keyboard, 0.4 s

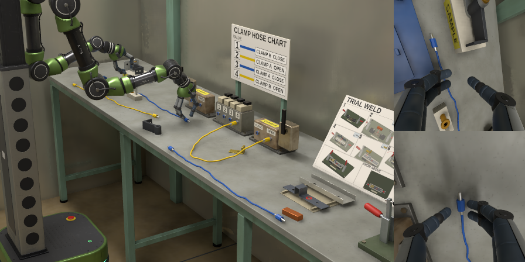R -49 941 2767, 0 100 0, -86 0 -51, 29, tips 0 -24 146, 12 22 147, -12 22 146. L -370 859 3283, 40 84 37, 86 -49 16, 29, tips 0 24 145, 12 -23 146, -12 -23 147. Base. Camera 976, 0 35 94, 100 0 0

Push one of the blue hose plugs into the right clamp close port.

R> f12 x1
